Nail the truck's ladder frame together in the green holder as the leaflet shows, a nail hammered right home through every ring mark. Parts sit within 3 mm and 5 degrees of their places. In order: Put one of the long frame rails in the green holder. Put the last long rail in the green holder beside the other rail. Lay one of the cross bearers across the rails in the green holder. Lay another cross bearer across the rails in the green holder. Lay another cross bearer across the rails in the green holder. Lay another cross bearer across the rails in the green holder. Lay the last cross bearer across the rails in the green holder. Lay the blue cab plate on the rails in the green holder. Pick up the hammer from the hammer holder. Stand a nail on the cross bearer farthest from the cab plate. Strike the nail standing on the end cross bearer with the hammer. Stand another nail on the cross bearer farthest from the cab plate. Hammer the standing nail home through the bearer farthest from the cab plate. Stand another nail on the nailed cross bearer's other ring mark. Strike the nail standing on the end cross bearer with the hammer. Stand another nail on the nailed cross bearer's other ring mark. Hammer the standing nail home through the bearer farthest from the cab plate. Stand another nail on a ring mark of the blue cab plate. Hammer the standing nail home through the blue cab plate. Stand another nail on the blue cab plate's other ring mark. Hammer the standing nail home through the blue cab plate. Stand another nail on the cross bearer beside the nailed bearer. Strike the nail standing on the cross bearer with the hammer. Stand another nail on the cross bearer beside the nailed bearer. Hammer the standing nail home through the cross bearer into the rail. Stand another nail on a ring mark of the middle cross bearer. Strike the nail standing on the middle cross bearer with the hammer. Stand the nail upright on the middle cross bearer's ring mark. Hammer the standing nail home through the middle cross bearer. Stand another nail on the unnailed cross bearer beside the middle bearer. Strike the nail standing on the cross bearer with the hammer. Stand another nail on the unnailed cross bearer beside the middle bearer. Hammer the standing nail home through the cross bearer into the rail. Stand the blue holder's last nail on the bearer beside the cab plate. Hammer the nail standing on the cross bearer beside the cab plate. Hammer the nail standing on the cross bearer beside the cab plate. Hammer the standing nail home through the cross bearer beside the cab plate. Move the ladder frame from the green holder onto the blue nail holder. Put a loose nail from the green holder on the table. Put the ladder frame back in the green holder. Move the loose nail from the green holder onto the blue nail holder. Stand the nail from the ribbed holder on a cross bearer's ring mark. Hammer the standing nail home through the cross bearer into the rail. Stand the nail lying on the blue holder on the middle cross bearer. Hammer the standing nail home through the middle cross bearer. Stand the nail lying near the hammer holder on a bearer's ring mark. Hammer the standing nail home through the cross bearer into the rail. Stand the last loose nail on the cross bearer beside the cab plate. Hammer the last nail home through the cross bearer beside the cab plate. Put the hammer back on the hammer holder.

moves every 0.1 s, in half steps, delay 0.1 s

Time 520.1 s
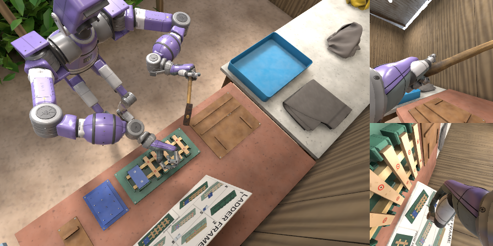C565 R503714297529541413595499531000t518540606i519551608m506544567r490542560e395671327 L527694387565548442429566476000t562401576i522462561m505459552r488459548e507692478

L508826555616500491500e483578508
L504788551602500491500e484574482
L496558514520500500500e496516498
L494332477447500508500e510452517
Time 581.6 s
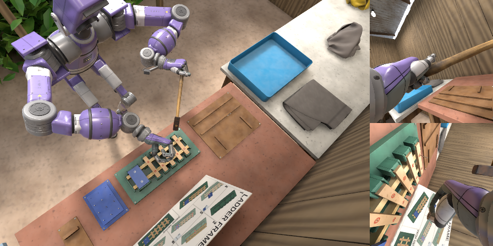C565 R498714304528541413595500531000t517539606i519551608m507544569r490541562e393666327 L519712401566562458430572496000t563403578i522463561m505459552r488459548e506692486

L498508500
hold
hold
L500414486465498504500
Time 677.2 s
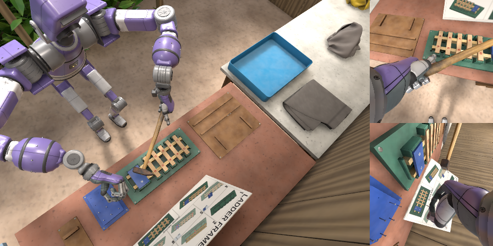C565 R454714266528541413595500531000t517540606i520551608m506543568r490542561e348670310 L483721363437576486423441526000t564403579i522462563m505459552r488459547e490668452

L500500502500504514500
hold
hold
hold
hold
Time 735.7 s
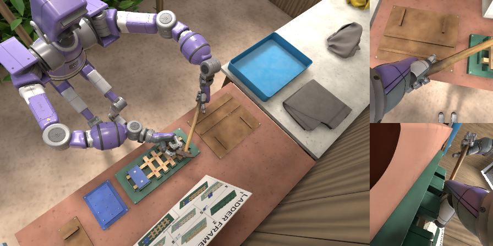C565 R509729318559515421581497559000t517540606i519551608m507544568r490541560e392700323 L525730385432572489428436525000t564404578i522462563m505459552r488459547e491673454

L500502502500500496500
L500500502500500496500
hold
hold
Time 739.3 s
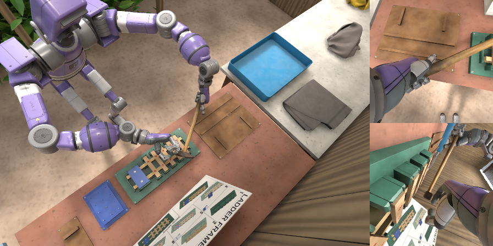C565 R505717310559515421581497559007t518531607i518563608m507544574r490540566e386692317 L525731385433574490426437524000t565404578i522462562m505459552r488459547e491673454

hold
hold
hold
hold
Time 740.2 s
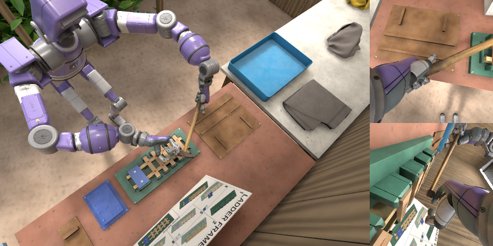C565 R504718310559515421581495559007t518531607i518563608m507544574r490540566e386694317 L525731385433574490426437524000t565404578i522462562m505459552r488459547e491673454

R500510498
R500510498
R498512498i500499499
R498514500
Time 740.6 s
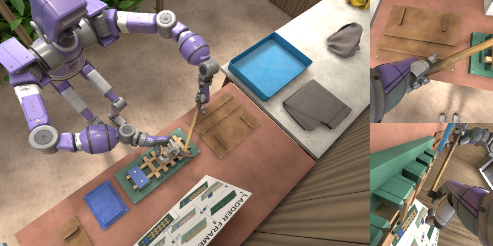C565 R504719310559515421581495559007t518531607i518563608m507544574r490540566e385695317 L525730385433574490426437524000t565404578i522462562m505459552r488459547e491673454

R500518498
R500522498
R498524498
R498526498i500497500
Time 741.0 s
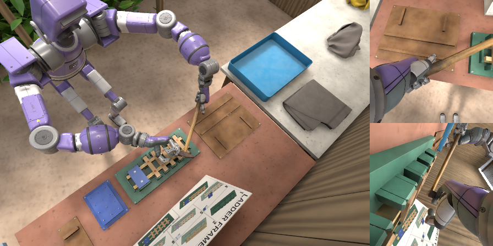C565 R504719309559514421581494559007t518531607i517564608m507544574r490540566e385696318 L525730385433574490426437524000t565404578i522462562m505459552r488459547e491673454

hold
R500526498i501496499
Lt500501502
Ri501495498
hold
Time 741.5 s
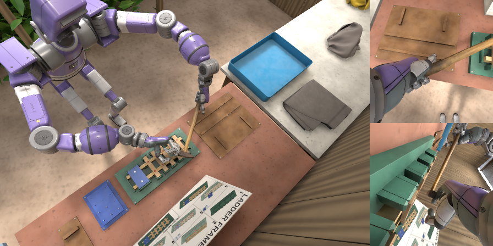C565 R504720309559514421580493559007t518531607i517564608m507544574r490540566e385696318 L525730385433574490426437524000t565404578i522462562m505459552r488459547e491673454

Ri501495498
hold
R498530498i501495498
R498532498
R498534498i501494498
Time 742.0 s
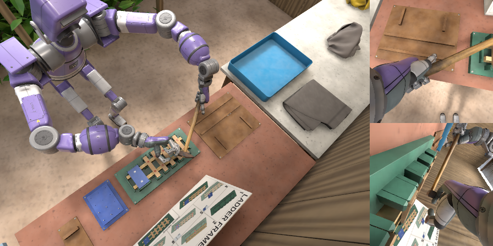C565 R504720309559514421580493559007t518531607i518564608m507544574r490540566e385697318 L525730385434574490426437524000t565404578i522462562m505459552r488459547e491673454

R498538498
R498540498
R498538496 L502502498500500500500
R498540496i501494498
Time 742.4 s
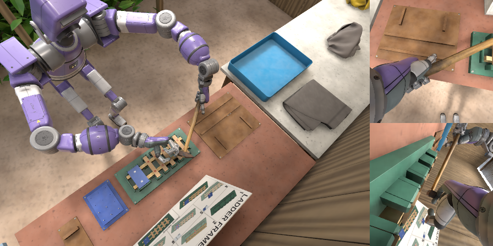C565 R504720310560514421580492559007t518532607i518563608m507544574r490540566e385698318 L525730385434574490426437523000t565404578i522462562m505459552r488459547e491673454

R498540496
hold
hold
hold
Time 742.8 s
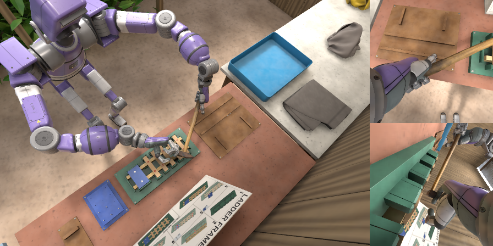C565 R504726309559516421580494559005t518532607i518559606m507544574r490540566e385699318 L525731385434574492426436522000t565404579i522461563m506459552r488459547e491673454

Ri500501501
Ri500503501
hold
R500502500i500503501
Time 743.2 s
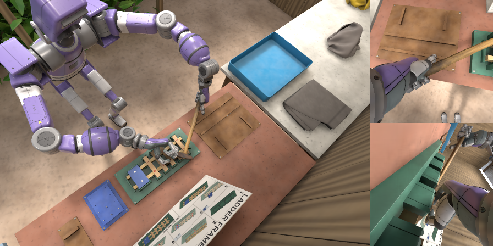C565 R504725309559515421581495559005t518532607i518560607m507544574r490540566e385699318 L525731385434575492426437522000t565404579i522461563m506459552r488459547e491673453

R500494500i499503501
R500480502i499503501
R500466500
R500460500
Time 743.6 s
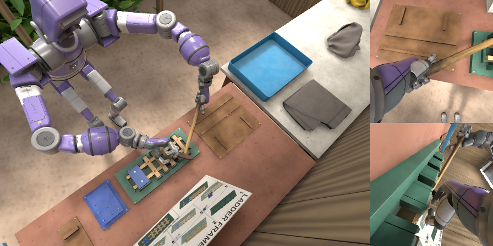C565 R504723309559515421581495559006t518532607i518563608m507544574r490540566e385697317 L525731385434574492426437522000t565404579i522461563m506459552r488459547e491673453

R500458498
R496460496502502502500e501460494
R493466487506508505500 L504490498
R489480475511514507500i500499500 L508474497494500501500
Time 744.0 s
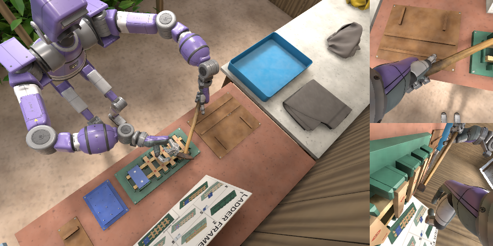C565 R503714308558516420581496558007t518532607i518563608m507544574r490540566e385689316 L525731385434574492426437522000t565404579i522461563m506459552r488459547e491673453

R484494462515520510500 L513460495492500503500
R481500454517522512500 L513460495489502505500
R479502451517524512500 L510468497
R479502453517524512500 L506482499494500501500
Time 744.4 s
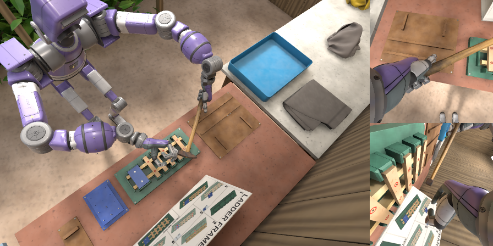C565 R499713299544529415589497545006t518531607i518562608m507544574r490540566e385683316 L527723384432573490427436525000t565404579i522461563m506459552r488459547e491671450

R484502460515520512500e508470505
R489500471511514509500
R494500483508510505500 L500500500494500501500
R495502493
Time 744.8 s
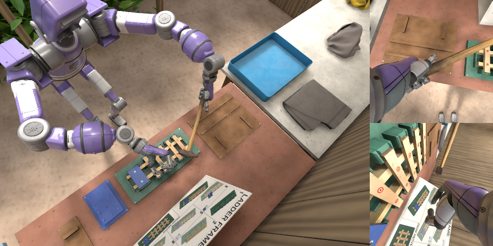C565 R496714291530540413595500533006t518531607i518562608m507544574r490540566e386678317 L528722384432573489427436525000t565404579i522461563m506459552r488459547e491671450

hold
hold
hold
R473504491500502500500t500501499i500499499
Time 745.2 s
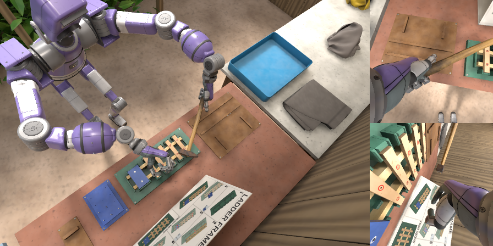C565 R495714291529541413595500531006t518531607i518562608m507544574r490540566e386678317 L528722384432572489428436525000t565404579i522461563m506459552r488459547e491671450

R444508480500506500500t500502499i501497499m500500498r500500498
R417512471500508500500t500501500i500499500m499500500r499500500
R405514467500508500500t500502500i500498500m500500498r500500498e416504473
R395516464500510500500t500500501i500501501m500500501r500500501e410500476 Le500494500
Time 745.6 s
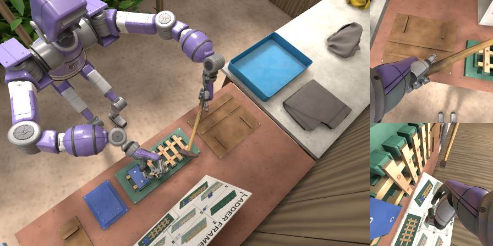C565 R482716286525541412596500527004t518533606i518561607m506544573r490540565e372680311 L528722384432572489428436525000t565404579i522461563m506459552r488459547e491671450

R395514464500510500500m500500501
R397512465500510500500
R397514465500512502500
R397516465500512502500
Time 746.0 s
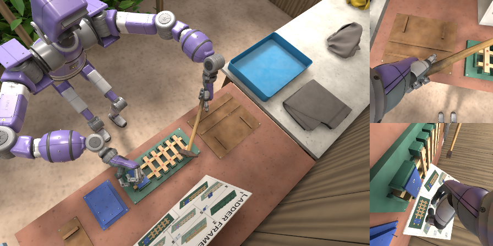C565 R459719278519541411598499520004t518533607i518561608m506544574r490540566e352681308 L528722384432572489428436525000t565404579i522461563m506459552r488459547e491671450

R401520465500510500500e413506507
R420538461500508500500e433512509
R444556462500506500500e465518506
R473560469
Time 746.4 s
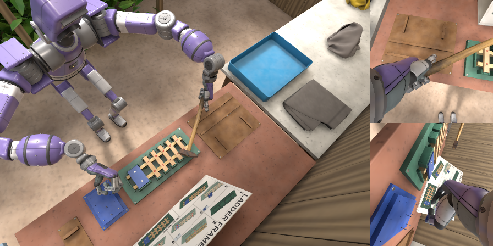C565 R440725270513541410599500514005t518533607i518561608m506544574r490540566e338684310 L528721384432572489428436525000t565404579i522461563m506459552r488459547e491671450

R492546479
R501528490
hold
hold
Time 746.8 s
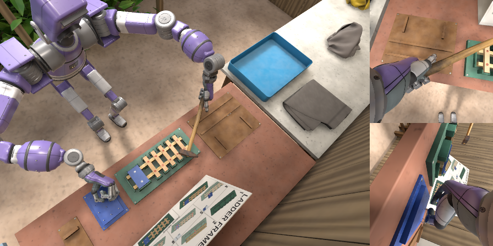C565 R438734266512541409599500513005t518533607i518561608m506544574r490540566e338687310 L528722384432572489428436525000t565404579i522461563m506459552r488459547e491671450

hold
hold
R499504488
R501508476
R503510474500502502500
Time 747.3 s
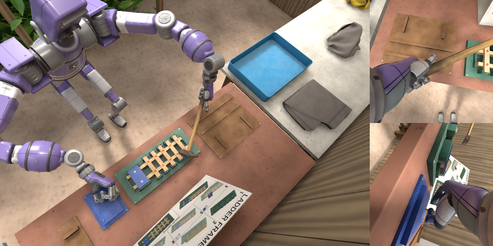C565 R438735264512541409599500513005t518533607i518561608m506544574r490540566e339687310 L528722384432572489428436525000t565404579i522461563m506459552r488459547e491671450

R502508478
R502506486
hold
hold
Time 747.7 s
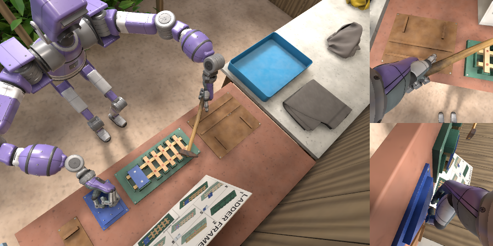C565 R439736260511541409599501512005t518533607i518561608m506544574r490540566e340688310 L528722384432572489428436525000t565404579i522461563m506459552r488459547e491671450

Rt500503500i500497500
Rt500505500i500495500
Ri500495500
Ri501494500
Ri501495500
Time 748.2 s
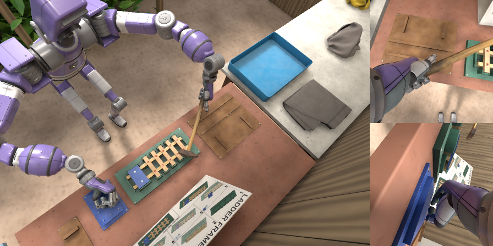C565 R439736260511541409599501512000t518537607i518557608m506544574r490540566e340688310 L528722384432572489428436525000t565404579i522461563m506459552r488459547e491671450

Rt500501499i501495499
Rt500502499
Rt500504500
hold
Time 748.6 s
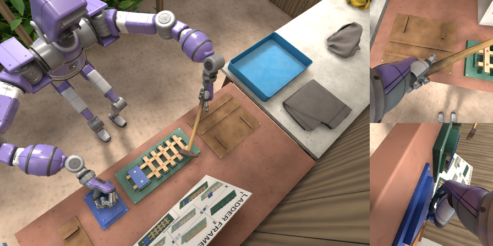C565 R439736260511541409599501512000t518539606i519552608m506544574r490540566e340688310 L528722384432572489428436525000t565404579i522461563m506459552r488459547e491671450

Rt500500499
Rt500500498i500497498m500500498r500500498
Rm500500497r500500497
Rt500502499i500496498m500500497
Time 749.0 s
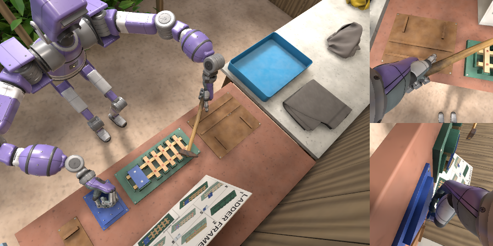C565 R439736260511541409599501512000t518540606i519552608m506544573r490540565e341688310 L528722384432572489428436525000t565404579i522461563m506459552r488459547e491671450

Rm500500497r500500497
Rt500502500i500498499m500500497
Rm500500497r500501498
hold
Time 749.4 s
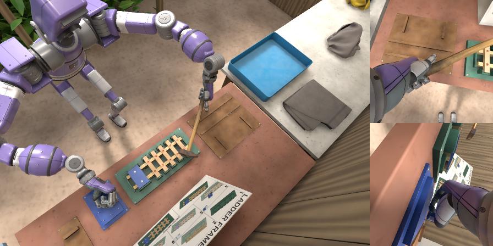C565 R439736260511541409599501512000t518540606i519552608m506544569r490540561e341688310 L528722384432572489428436525000t565404579i522461563m506459552r488459547e491671450

hold
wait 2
R500496500
R500492500
R500488500
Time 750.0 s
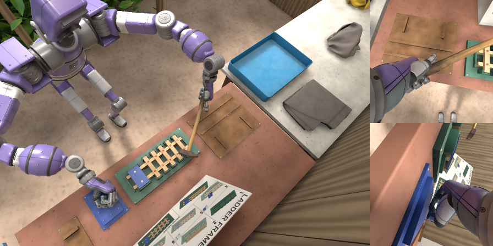C565 R439736260511541409599501512000t518540606i519552608m506544568r490541561e340687309 L528722384432572489428436525000t565404579i522461563m506459552r488459547e491671450

R500488500
R500488500
R500488500
R500490500
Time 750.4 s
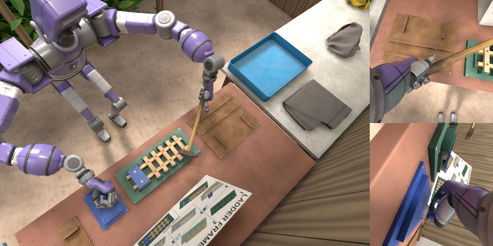C565 R439733260511541409599501512000t518540606i519551607m506544568r490541561e340686310 L528722384432572489428436525000t565404579i522461563m506459552r488459547e491671450

hold
hold
hold
R502478502
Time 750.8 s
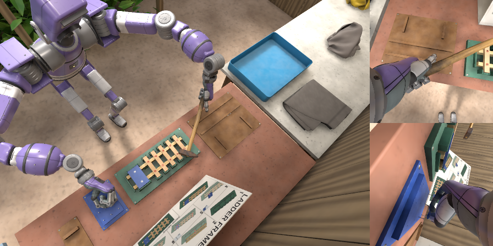C565 R439732260511541409599501512000t518540606i519551607m506544568r490541561e340686310 L528722384432572489428436525000t565404579i522461563m506459552r488459547e491671450

R504456502
R519448510500498500500
R538456520502496500500
R561468533500494500500e545480495
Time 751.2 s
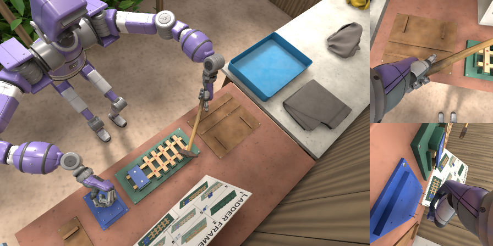C565 R442724262512541409599501513000t518540606i519551607m506544568r490541561e342682309 L528722384432572489428436525000t565404579i522461563m506459552r488459547e491671450

R580478541500492500500e563484495
R588486546500492500500e573488498
R589488548500492500500e574492502
R589486548500490498500e578494505
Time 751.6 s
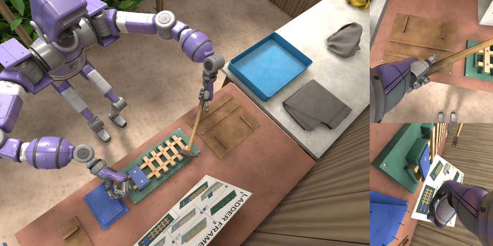C565 R459719271517541410598501519000t518540606i519551608m506544568r490541561e357679309 L528722384432572489428436525000t565404579i522461563m506459552r488459547e491670450

R589488548500490500500e578494508 Le500500500
R588486546500492500500e577494514
R591482548500492498500e580492521
R584488545500492500500e574492524
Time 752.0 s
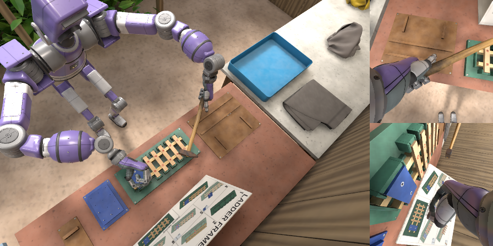C565 R479716281523541412597500525000t518540606i519551608m506544568r490541561e374678312 L528721384432572489428436525000t565404579i522461563m506459552r488459547e491670450

R576490541500492500500
R563490533500492500500t500502498
R544494525500494500500t500503498i500497499m500500499r500500499
R523494513
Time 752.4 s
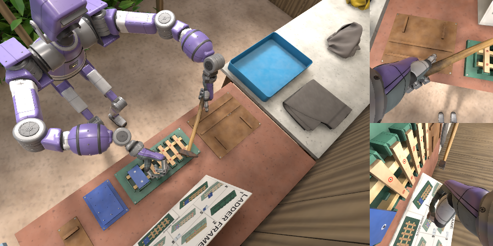C565 R494714290527542413595501530000t518540606i519551607m506544568r490541561e386677317 L528722384432572489428436525000t565404579i522461563m506459552r488459547e491670450

Rr500501499
R498500500m500500499r500501499
hold
hold
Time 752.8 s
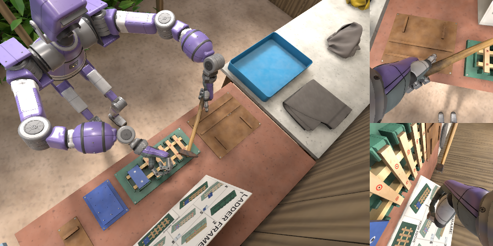C565 R496714291528541413595500531000t518540606i519551608m507544567r490542559e387677317 L528722384432572489428436525000t565404579i522461563m506459552r488459547e491670450

hold
R506504521494492495500 L512506497494500501500
R511510545489484491500 L523514496492502503500
R517516568483478488500 L519512496
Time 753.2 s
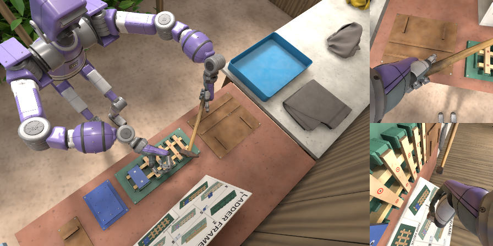C565 R497715295534537414593498536000t518540606i519551608m507544566r490542559e386680317 L530723384431571488428435526000t565404579i522461563m506459552r488459547e490672447

R520516579479474486500e502536500
R521518583479472486500m500500499r500500499
R522520579479472486500t501504497
R530526558485480488500m500501499
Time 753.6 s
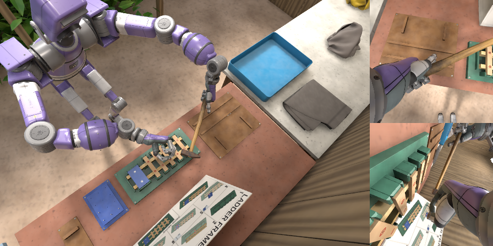C565 R502718312554520418584496554000t518540606i519551608m507544566r490542558e387689317 L531724383431571488429435527000t565404579i522461563m506459552r488459547e490673446

R536532536491488493500r500500499
R532532518494494497500m500500499
R523532507
R512520501
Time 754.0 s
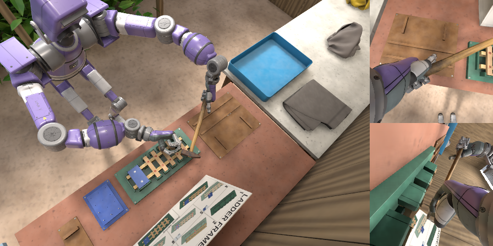C565 R509725317559514420581496559000t518540606i519551608m507544565r490542558e392696322 L531724383431571488429435527000t565404579i522461563m506459552r488459547e490673446

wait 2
R500500500
hold
R500502500
R500506500
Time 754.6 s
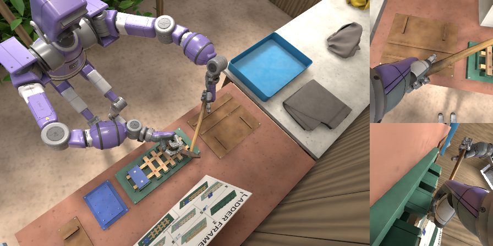C565 R510726318559515420581496559000t518540606i519551608m507544564r490542557e392697322 L531724383431571488429435527000t565404579i522461563m506459552r488459547e490673446

R500510500t500503498i500498499m500500501
R500510500r500500501e502500500
R500510500
R500512500m500500501
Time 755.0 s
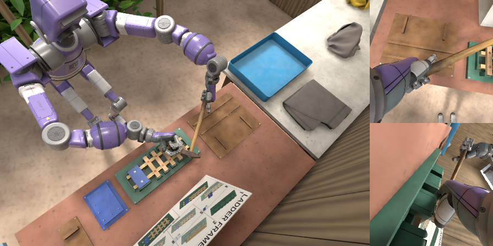C565 R510727317559514420581496559000t517540606i519551608m507544565r490542558e393698322 L531724383431571488429435527000t565404579i522461563m506459552r488459547e490673446

R500512500r500500501
hold
hold
hold
R500502500
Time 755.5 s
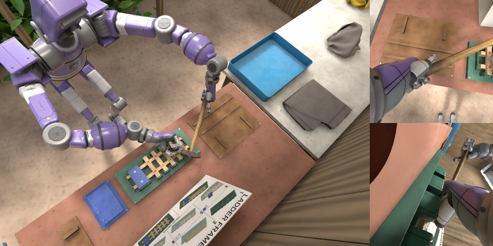C565 R510728318559514420581496559000t517540606i519551608m507544566r490542559e393699323 L531724383431571488429435527000t565404579i522461563m506459552r488459547e490673446

hold
hold
R498500500t501503498m500500501 L487510505
L475522507
